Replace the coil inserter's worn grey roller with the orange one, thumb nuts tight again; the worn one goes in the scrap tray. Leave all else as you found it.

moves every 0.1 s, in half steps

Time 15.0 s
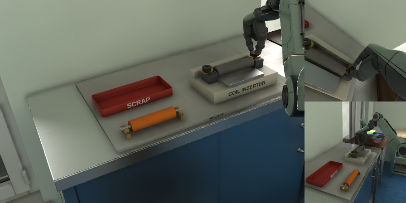C531 R575631536501600501456499590006t519538649i521574650m508553589r487548580e581618437

R500516500498416500500
R500514498498418502500
R500514498498422502500
R500514500498424500500t500501500
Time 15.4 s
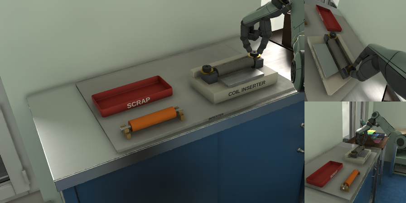C531 R575631536500600501413500549006t519538649i521573650m508553589r487548580e588607446

R498506498498446500500
R498494498t500502500
R498490498498516500500i500501500
R500492500500550500500
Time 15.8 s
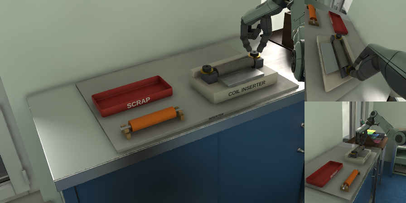C531 R575629536501600500411501546005t519539649i521573650m508553589r487548580e589602449

R500498498500566500500t500500499
R498500498500574500500t500499500
R498500500502580500500
R500500502502582500500
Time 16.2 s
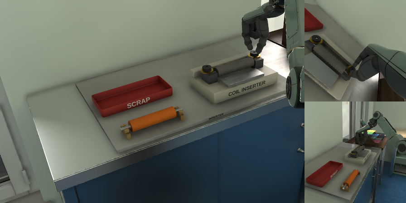C531 R575629536500600500452500588006t519539649i521574650m508553589r487548580e584615440

R500500500500584500500
R500500500500584500500
R498500500500584498500
R498500500500586498500
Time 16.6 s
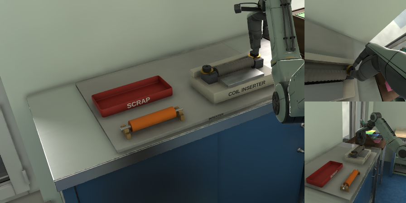C531 R575629536499600500515500599006t519539649i521574650m508553589r487548580e575621435

R498500502500584498500
R500502500498584498500
R500500500498584498500
R498500502498584500500
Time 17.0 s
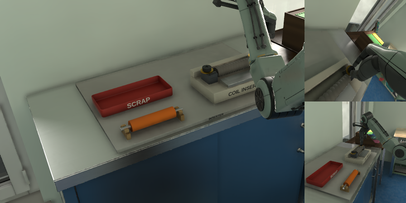C531 R575629536499600501572500569006t519539649i521574650m508553589r487548580e566618437

R498500502498582500500
R498502500498574498500
R498514500498544498500
R500522500498506500500
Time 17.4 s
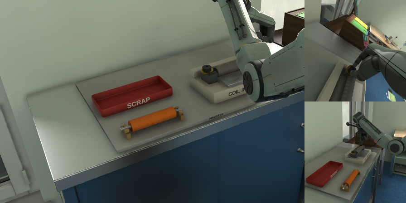C531 R575630536500600501594500533006t519539649i521573650m508553589r487548580e560610444

R500518498498462500500
R500516498496430499500
R498516500496418499500
R498516502498414500500
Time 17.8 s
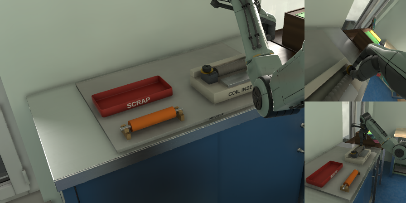C531 R575630536501600501567499574006t519538649i521573650m508553589r487548580e564617438

R498516500498412502500
R498516500498414502500
R498516500498414502500i500502501
R498516500498416502500
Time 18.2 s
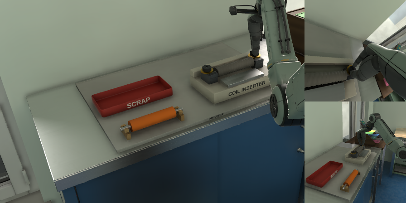C531 R575630536501600501508499600006t519538649i521573650m508553589r487548580e573622434

R498516500496416501500t501501499
R496516499496416501500
R496516499498416502500
R498516500498416502500
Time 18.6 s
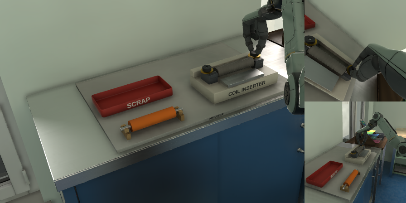C531 R575630536501600501455499589005t519539648i521572650m508553589r487548580e583617438

R498516500496416499500t500499500
R498516498496420499500t500502500i500499500r500500499
R498516498498424502500t500506499i501494499m500500496r500500497
R498512498498436502500t501508498i501493498r500500496
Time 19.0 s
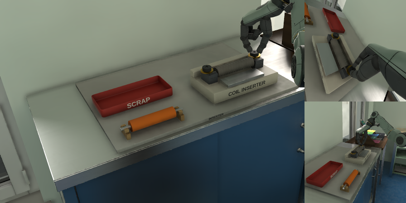C531 R575630536500600501412500548004t519539648i521571649m508553588r487548579e589605448

R500500498498464500500t501507498i501495498
R500492498t501504499i501497499m500500496r500500496
Rt500500501
Ri500498500m500500496r500500497
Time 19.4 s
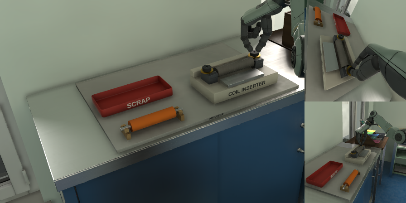C531 R575629536500600500406500534000t520543648i522568649m508553583r487548573e589600451

R500496498t500495502i499506502m500500503r500500506
Rt500496501
R500500500500512500500i499505501
R500500500500540500500m499500503
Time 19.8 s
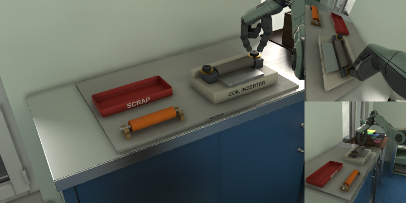C531 R575629536500600500409500542005t520539649i521574650m508553586r487548580e589601450

R500500500500562500500
R498500498500570500500m500500503
R498500498500576500500m500500502
R500500500500582500500
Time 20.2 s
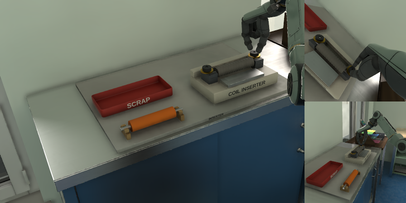C531 R575629536500600500446500584005t520539649i521574650m508553589r487548580e585613441

R500500500500584500500
R498500500500584500500
R498502500500584498500
R498502500500586498500
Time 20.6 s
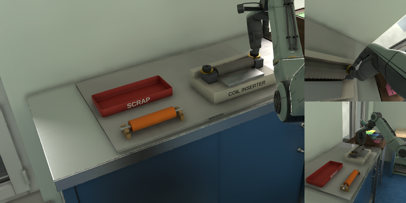C531 R575629536499600500500500600005t520539649i521574650m508553589r487548580e576620435

R500500502500584498500
R500500500498584498500
R498500500498584498500
R498500502498584498500
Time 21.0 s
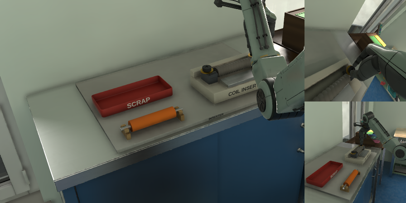C531 R575629536499600501567500574005t520539649i521574650m508553589r487548580e567618437

R500502500498584498500
R500500500498582498500
R498508500498556498500
R498520500
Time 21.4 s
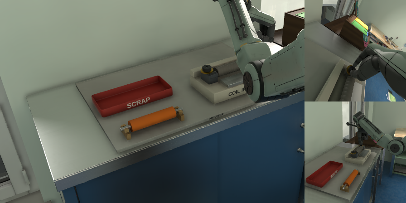C531 R575630536500600501594499533005t520539649i521573650m508553589r487548580e560610444

R500520500498480500500
R500516498498442502500
R500516500496422499500
R498516502496416499500t499500500
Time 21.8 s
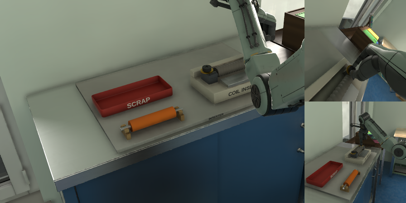C531 R575630536501600501577499564006t520539649i521573650m508553589r487548580e563616439

R498516500498414502500
R498516500498414502500
R498516500498416502500i500502501
R498516500498416502500
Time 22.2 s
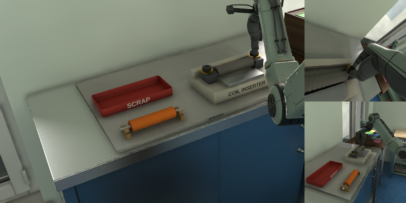C531 R575630536501600501516499599006t519539649i521573650m508553589r487548580e572621434

R498516500498416502500
R498516500498416502500
R498516500498416500500t500501499
R498516500496414499500
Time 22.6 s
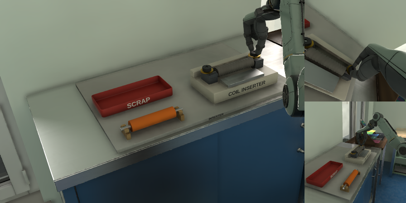C531 R575630536501600502455499589006t519538649i521573650m508553589r487548580e581618437

R498516500496414501500
R498516498496418501500
R498514498498422502500
R498512498498430502500i499503501
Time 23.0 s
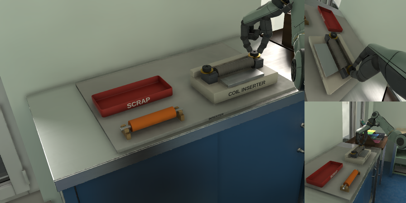C531 R575630536500600501412499548006t519538648i521573650m508553589r487548580e588607446

R498502498498456500500
R498492498498490500500t501502500
R496492497498528500500t501501500i500503500
R498494498500556500500t500500501i500501500
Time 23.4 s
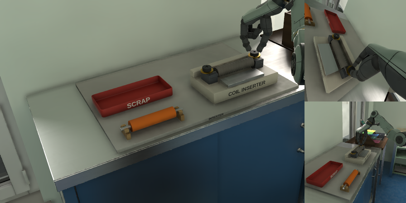C531 R575629536500600500411500546006t520540648i521575651m508553589r487548580e589604448

R500498498500570500500i500499500
R500500500500578500500i500498500
R500500500500582500500
R498500500500582500500
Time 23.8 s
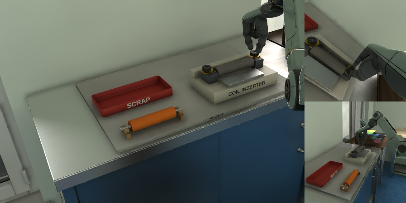C531 R575629536500600500459500591005t519539649i521574651m508553589r487548580e583616439

R498500500500584500500
R498500500500584498500
R500500500500584498500
R500500502500584498500
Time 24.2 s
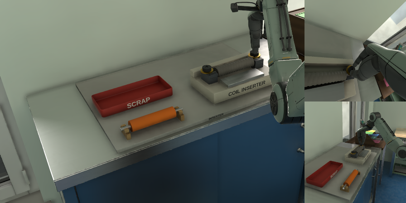C531 R575629536499600500523500597005t519539649i521574651m508553589r487548580e574621435

R498502502498582498500
R498500500498582498500
R498500500498584498500
R500500500498584498500
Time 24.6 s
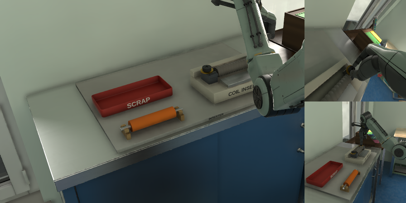C531 R575629536499600500577500564005t519539649i521574651m508553589r487548580e565617438

R500500502498584498500
R498508502498562500500
R498520500498526500500
R500520498498484498500
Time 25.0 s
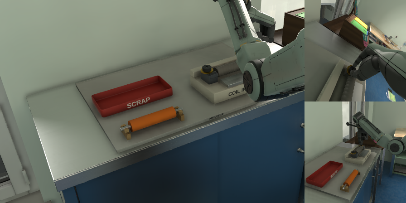C531 R575630536500600501594500534005t519539649i521573650m508553589r487548580e560609445

R500516498498444500500i500501500
R500516500498422502500
R498516500498416500500t499500499
R498516500498414500500
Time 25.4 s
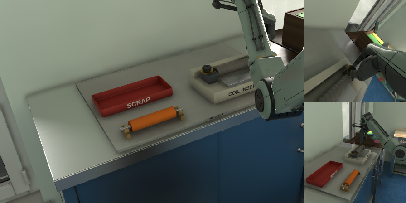C531 R575630536501600501561499580006t520539649i521573650m508553589r487548580e565618437

R498516500496414499500i500501500
R498514500496414501500
R498514500498414502500
R498514500498414502500
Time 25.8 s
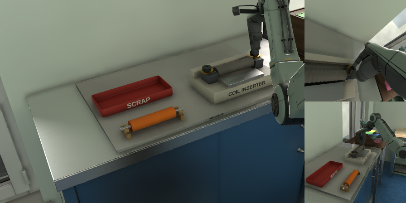C531 R575630536501600501501499600006t519538648i521573650m508553589r487548580e575621434

R498514498498416502500
R498514500498416502500i500501501
R498514500498414502500
R498514500498414502500
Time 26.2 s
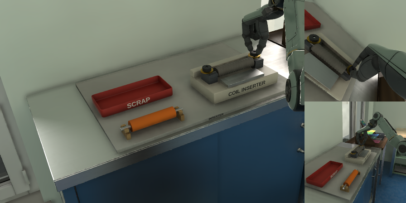C531 R575630536501600501448499585006t519538648i521573650m508553589r487548580e584616439

R498514498498418500500t501501501
R498514498498422500500i500502501
R498512498496430501500
R498502498496456501500t501502500
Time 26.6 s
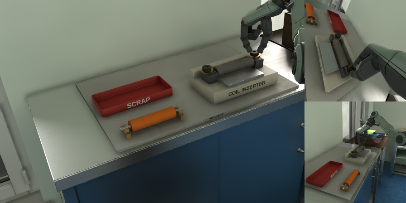C531 R575630536500600501410500543006t519538649i521573650m508553589r487548580e589603449

R498492498
R498492498500496500500i500502500
hold
Rt500500499i500500499
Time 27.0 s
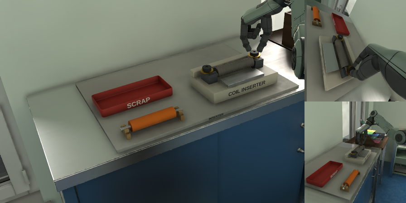C531 R575629536500600500407500536006t520540649i521575650m508553589r487548580e589601450

Ri500499500
R500500502500504500500t500499500
R500500502500530500500
R500500500500558500500
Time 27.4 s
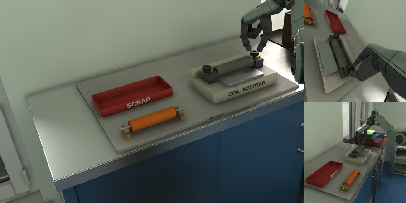C531 R575629536500600500414500551006t520539649i521574651m508553589r487548580e589603449

R499500496500572500500
R498498498500578500500
R500500500500582500500
R500502500500584500500
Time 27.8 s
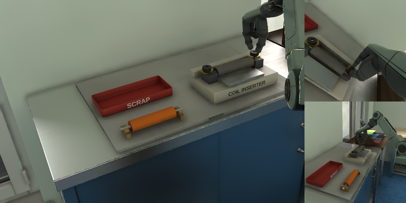C531 R575629536500600500452500588006t520539649i521574650m508553589r487548580e583616439

R500502500500582500500
R498500500500582498500
R498500500500584498500
R498500500500584498500
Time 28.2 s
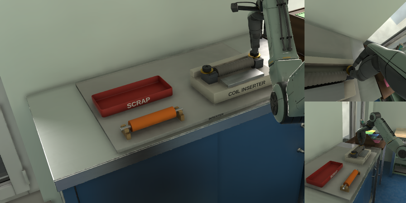C531 R575629536499600500523500597006t520539649i521574650m508553589r487548580e574621435

R500502500498584498500
R500500502498584498500
R500500502498584498500
R498500500498584498500
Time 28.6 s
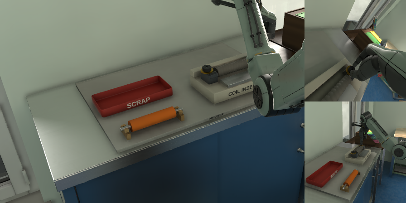C531 R575629536499600501571500570006t520539649i521574650m508553589r487548580e565617439

R498500500498584498500
R498508500498560498500
R500520500498526500500
R502520500498484500500
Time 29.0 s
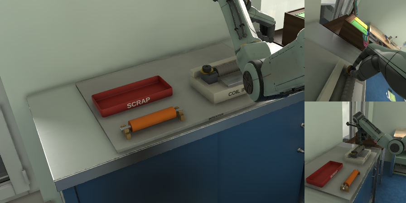C531 R575630536500600501594500534006t520538649i521573650m508553589r487548580e560609445

R500516498498444500500
R498516500498424500500
R498516500496416499500
R498516500496414499500t499501499
